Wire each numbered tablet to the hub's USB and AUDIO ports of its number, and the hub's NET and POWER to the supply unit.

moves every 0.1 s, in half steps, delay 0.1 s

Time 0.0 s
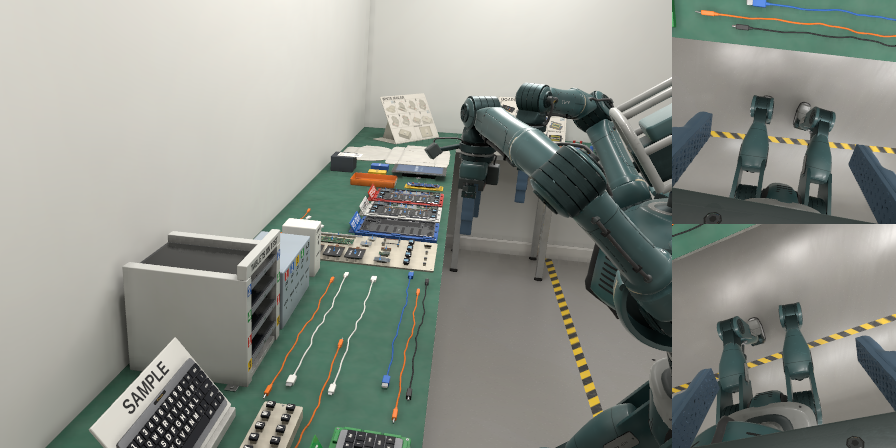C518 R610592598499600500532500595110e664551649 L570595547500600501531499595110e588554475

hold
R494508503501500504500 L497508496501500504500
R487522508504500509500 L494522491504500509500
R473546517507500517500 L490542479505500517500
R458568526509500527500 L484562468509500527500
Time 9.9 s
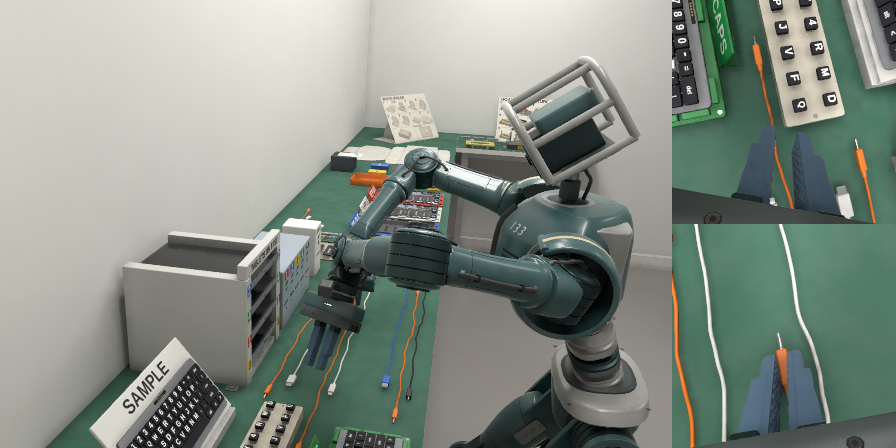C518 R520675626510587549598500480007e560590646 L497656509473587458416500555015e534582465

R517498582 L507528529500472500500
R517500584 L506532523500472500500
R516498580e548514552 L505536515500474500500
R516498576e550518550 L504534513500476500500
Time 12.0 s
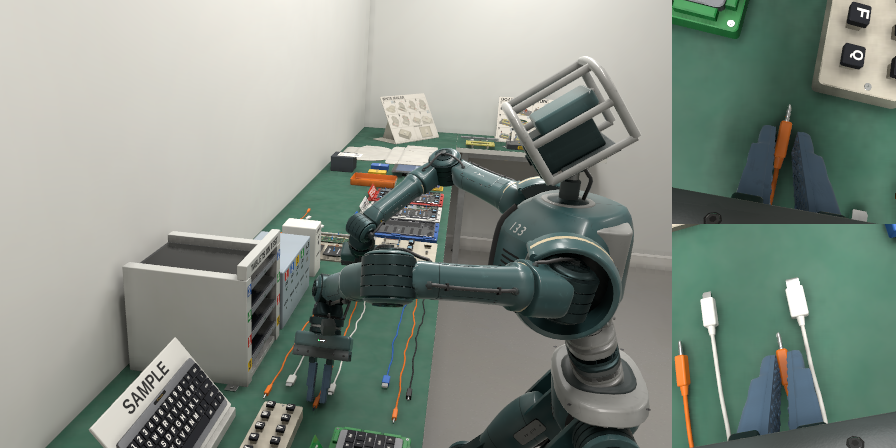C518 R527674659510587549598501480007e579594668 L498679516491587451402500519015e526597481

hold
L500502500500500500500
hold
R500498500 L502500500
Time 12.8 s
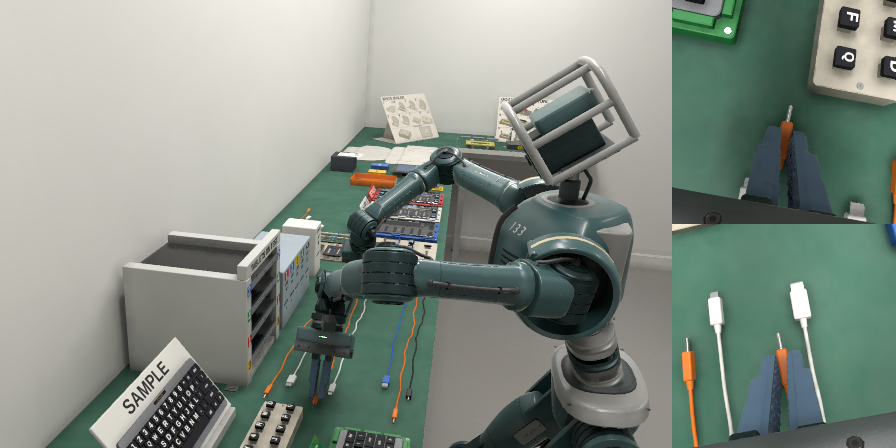C518 R527671659507587550599501485007e580593669 L498676516488587452403500525008e526595480

R481450485500470498500 L491442518500530500500
R473452476500464498500 L489442528500534500500
R470462467500462500500 L486450537500536500500
R469474461500464500500 L487456543500536500500
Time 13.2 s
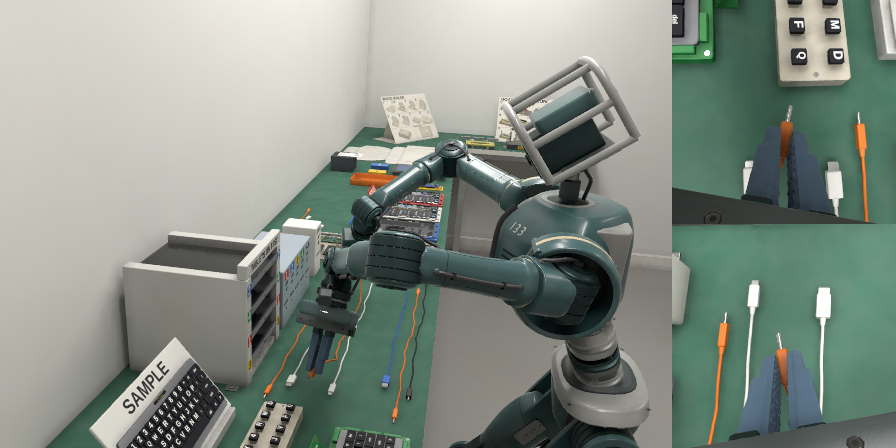C518 R522660655495587550600500510007e582588669 L496664521476587456412500547008e528588479

R471482454500464500500 L492466548500536500500e504474520
R477486449498462500500 L498476555500536500500
R482492444498462500500 L505486560500538500500
R483494442500462500500 L509492563500538500500
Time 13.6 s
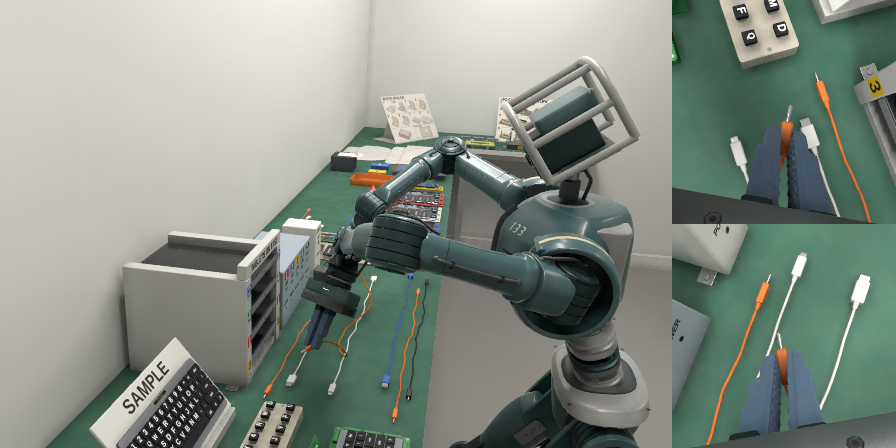C518 R517656645481587546593500537007e580585667 L494657533465587464428500570008e528583483

R485496440500462500500e485488484 L511494563500536500500
R485496440498462500500 L512494567500536500500
R483496442498464500500 L512496565500538500500
R482500446500464500500 L507500564502538500500
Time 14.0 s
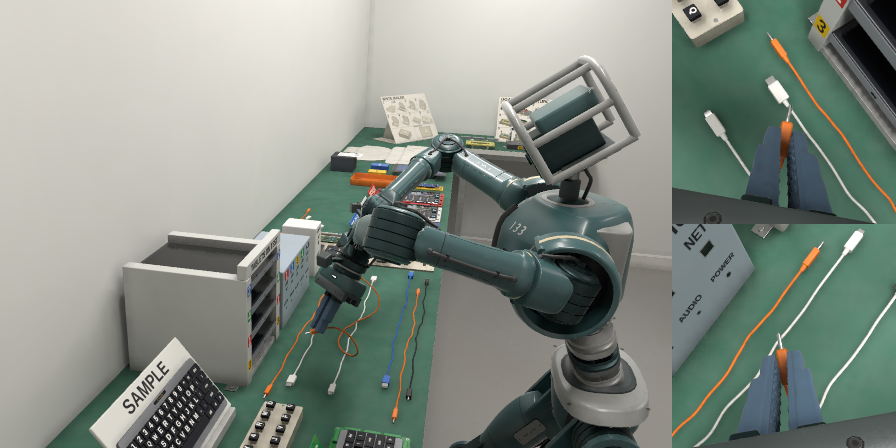C518 R513655631468587539578501562007e577583664 L497655547456587475451500587008e528582490

R476508456500462500500 L500504557502538500500
R466514468500462500500 L487510553500536500500
R458522479500464500500 L474520545500536500500
R451528486500464500500 L462530537500538500500
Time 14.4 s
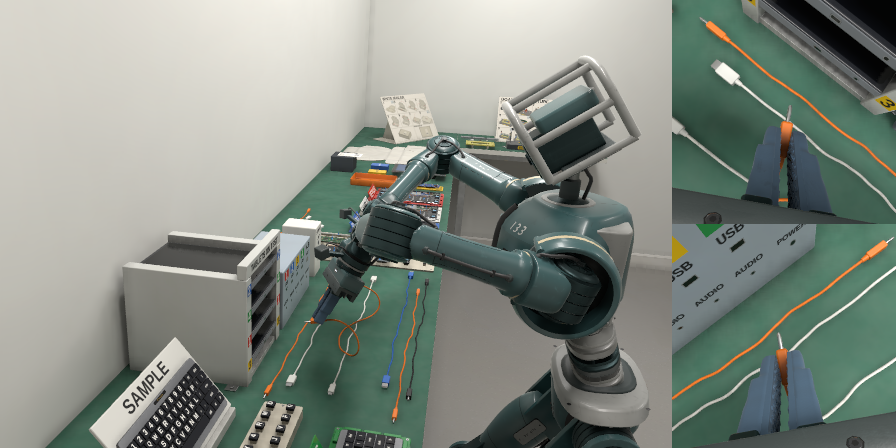C518 R507657623459587529557500582007e574584662 L495657560451587489477500597008e527583495

R450530491500464500500 L457534532502538500500
R452530492498464500500 L455534530502536500500
R456528492498466500500 L458530528500534502500
R460524493500470500500 L464528525500530502500
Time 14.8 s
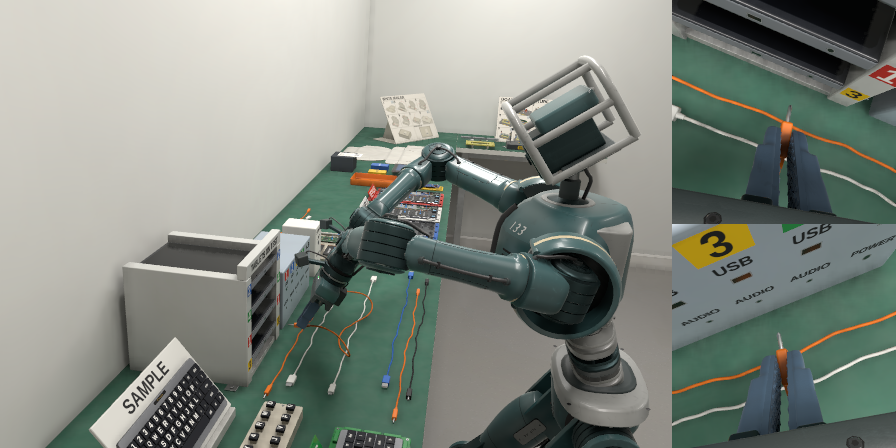C518 R496664620453587516533500594007e572589661 L486664566450587503505500600008e526589496

R473516495500480500500 L475520517500520500500
R483510497500488500500 L484512511500512500500
hold
R498502500
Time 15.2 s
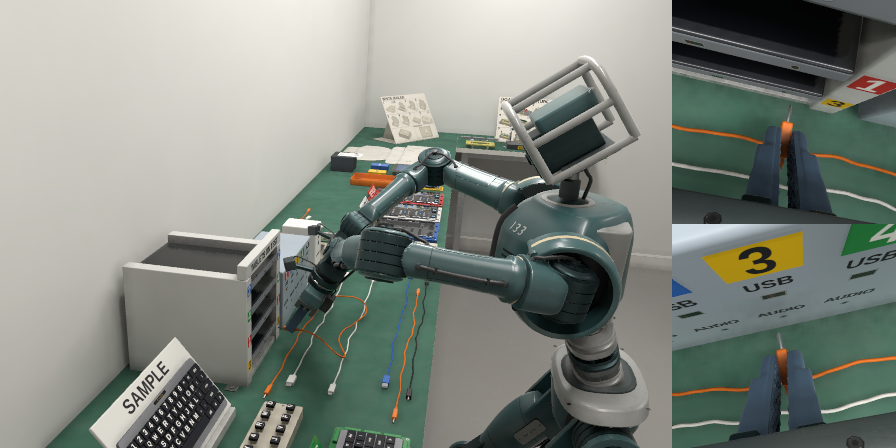C518 R491667619451587510520500598007e570592660 L481668570451586510519500598008e525593497

R500500500
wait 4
R502500500
hold
hold
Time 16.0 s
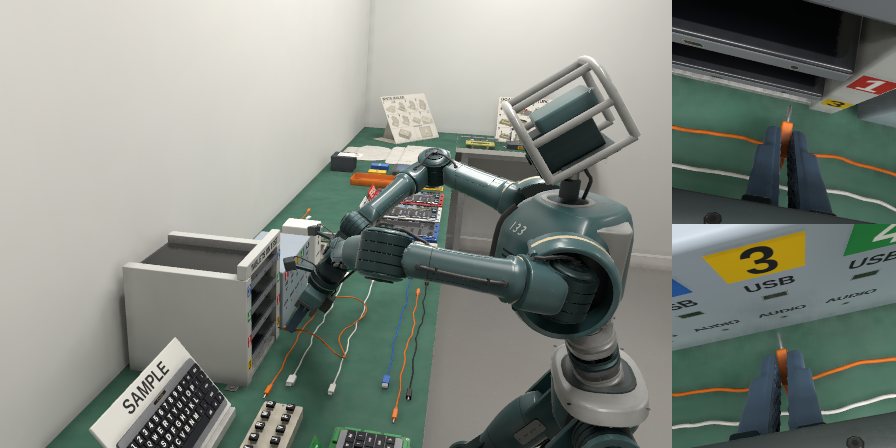C518 R491667619451587510520500598007e570592660 L481668570451586510519500598008e525593497

hold
R499498504500500502500 L497502496
R497498509 L493506493502502502500
R494498511498500502500 L491508494
R490500510 L489506494
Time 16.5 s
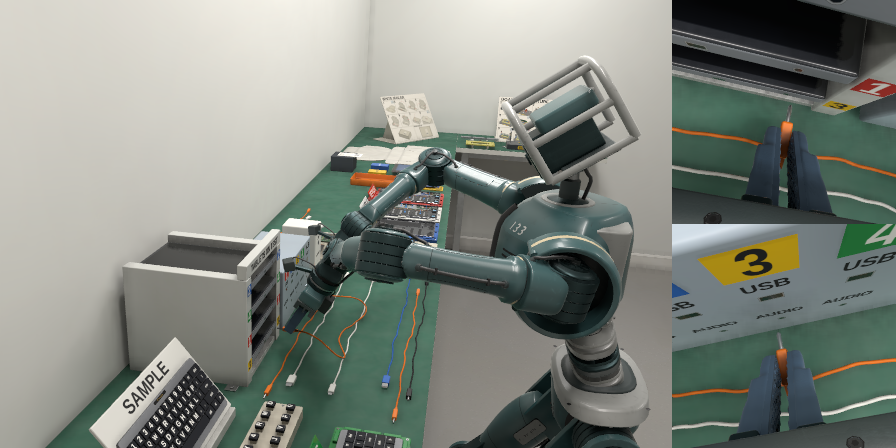C518 R491667620450586510520500598007e570592660 L480668569450586510520500598008e525593496

R487500506 L486502499500500502500
R482500503500500502500 L480500504
R476500504e490496488 L477500506
R471500507 L467500508
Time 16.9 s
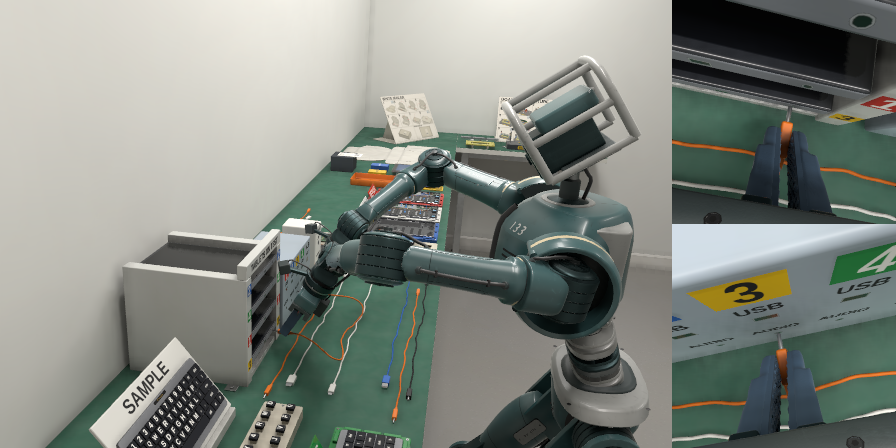C518 R488667622450586509520501598007e570593660 L478669568450586511520499598008e525594496

R471498507 L469502508500500502500
R470498505501500504500 L471502507
R471498507 L472502505
R476498504 L474502505
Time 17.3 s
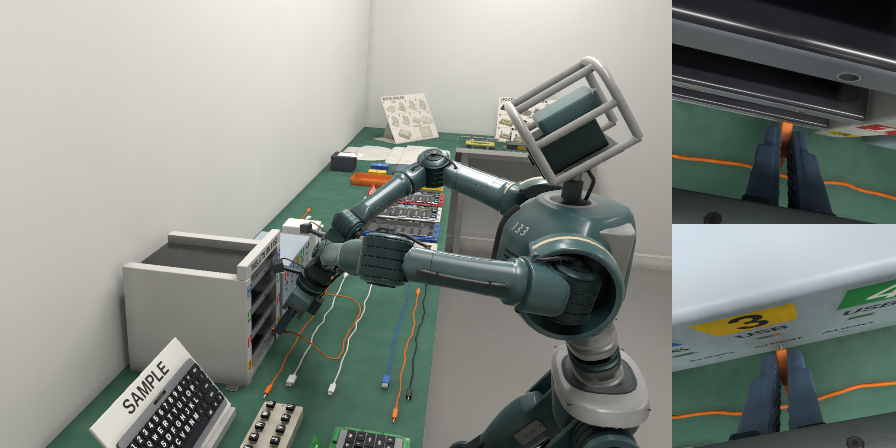C518 R486667622451587509520501598007e568593658 L474669569451586510520500598008e525596498

R494498501 L486502502
R504498499500500502500 L498502500503500504500e501490496
R506498499 L500502500
hold
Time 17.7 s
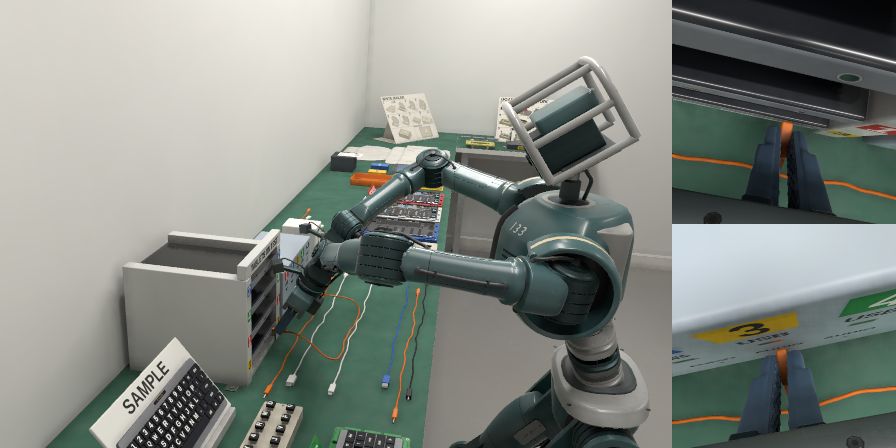C518 R485667622450586510520501598007e568593658 L474669569450586510520500598008e525595497

L498502500500500500500
hold
hold
R500500500500500500500 L500500500
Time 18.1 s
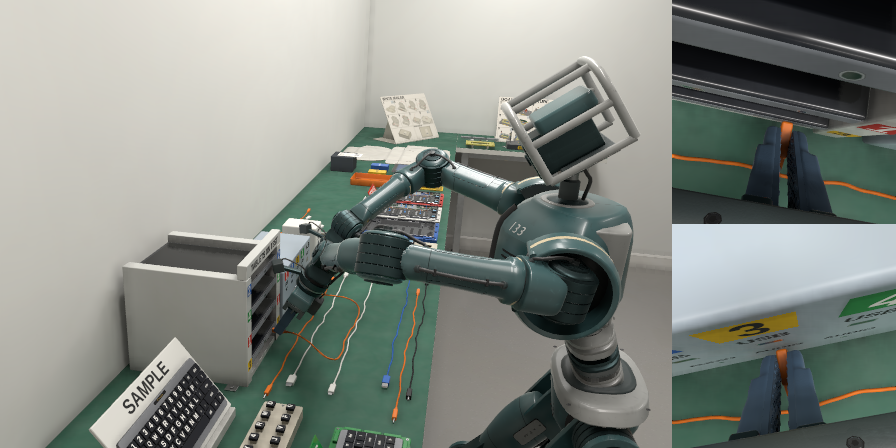C518 R485667622450586510520501598007e568593658 L474669569450586511520499598008e525594497

hold
hold
hold
R502500500500500500510 L502500500500500500510
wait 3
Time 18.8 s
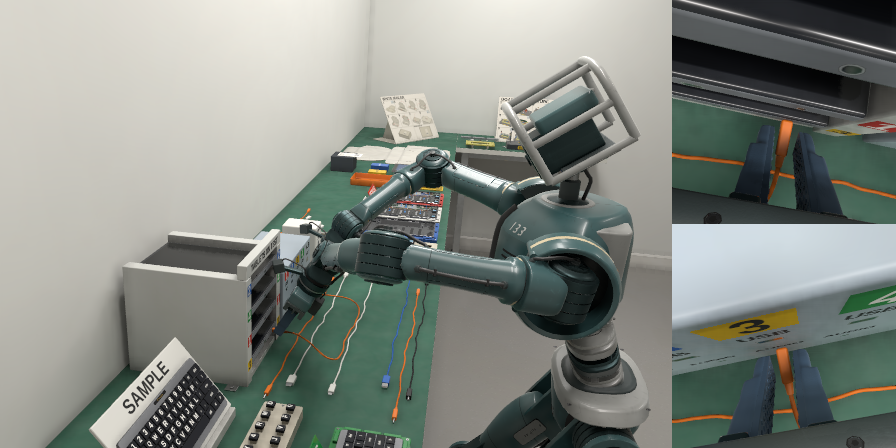C518 R485667622450586509520501598017e568593658 L475669569450586511520499598018e525594497

hold
R506492499 L502496500
R514484499 L504492499
R526476499500506500500 L511486496500498500500
R537472502500514500500 L521480490500496500512
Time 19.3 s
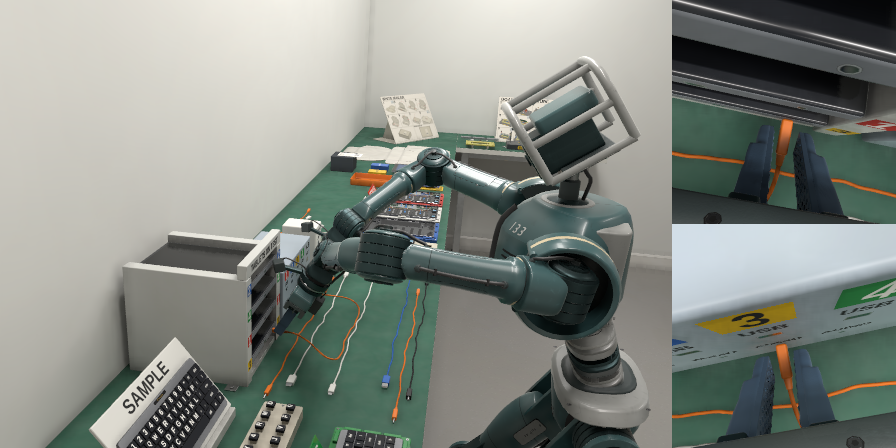C518 R486666622450586509520501598017e569591659 L475668569450586511520499598018e525594497

R546474506500522500500 L530476484500490500500
R552480509500528498500 L539474479500484500500
R557486512500534498500 L546476473500480500500
R559488514500536500500 L549478467500476500500
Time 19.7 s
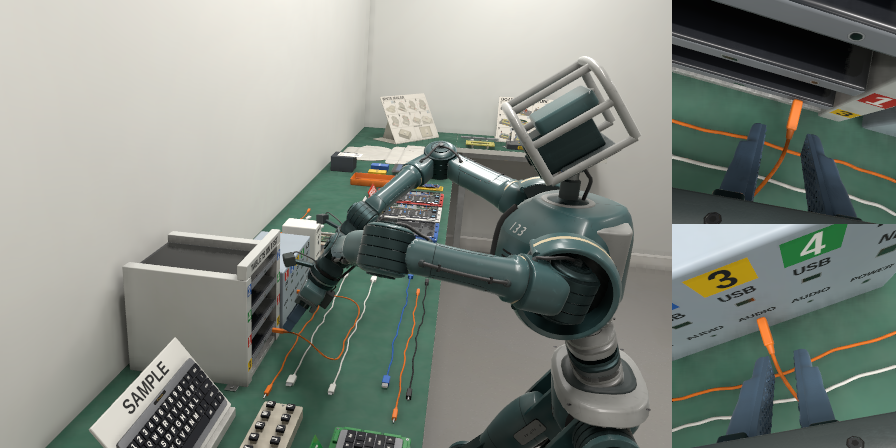C518 R496660623452586517535501594017e574587662 L482663566449586507512499599030e526589494

R556490516500536500500 L549482465500472498500
R552492519500538500500 L546484463498472498500
R539494527500538498500 L534490461498472498500
R525496538500538498500e507492503 L521492458500472500500
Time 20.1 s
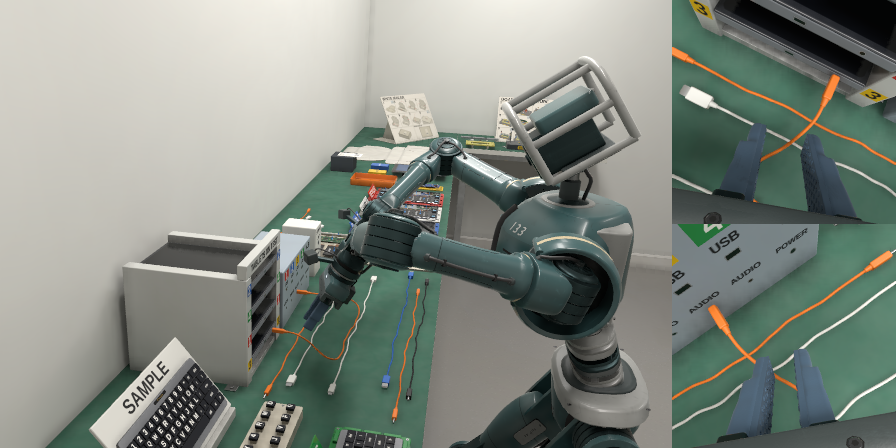C518 R509658627458586529559501580017e577585665 L492659559449586497493499600030e527584491

R513500550500538500500e507494503 L504496453500472500500
R502502559502536500500 L487498450500470498500
R497502562500538498500 L474500448500470498500
R495502564500538498500 L468502445500472500500
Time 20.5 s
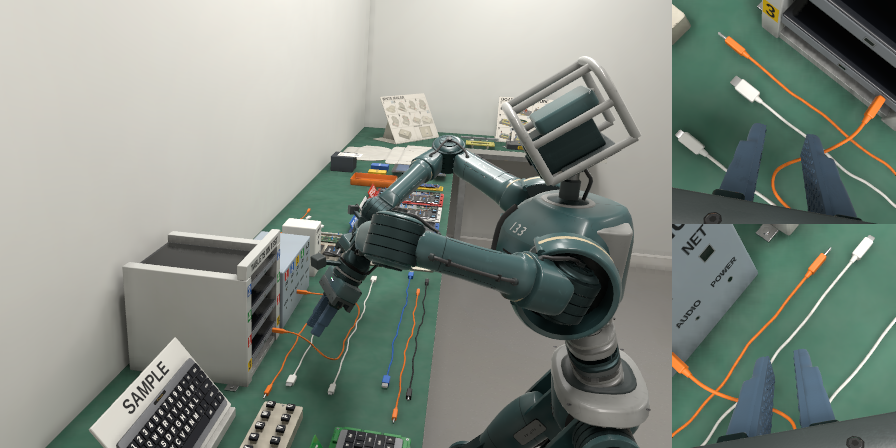C518 R512658637469586540580501560017e579585666 L494658548452586486471499596030e528583486

R495502562502536500500 L466504445500472500500
R497502562502536500500 L466504447500472498500
R496506558500538500500 L465510451500472498500
R491510554500538500500 L464518456498472500500
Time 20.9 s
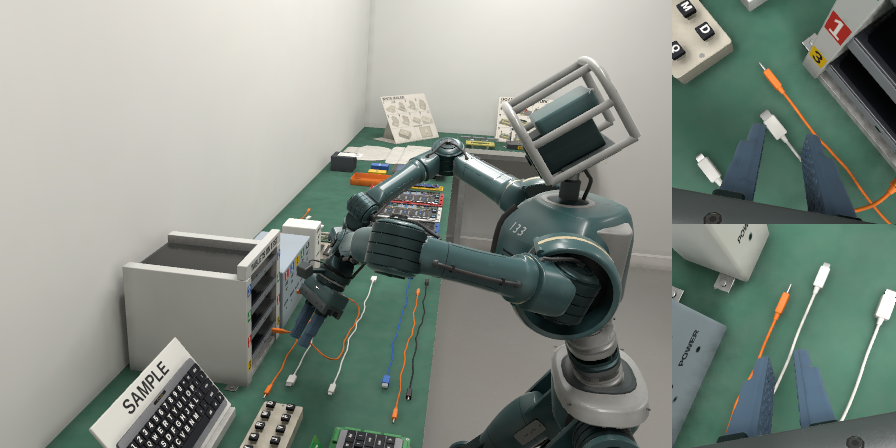C518 R511658651482587547594500535017e579587666 L487658536456587476451499587030e528585481

R486520547500536500500 L465524466498474500500
R483528540500536500500 L465528476500474500500
R481532530502532500500 L469532483500478500500
R480534522502528500500 L476530488500482500500e493518519
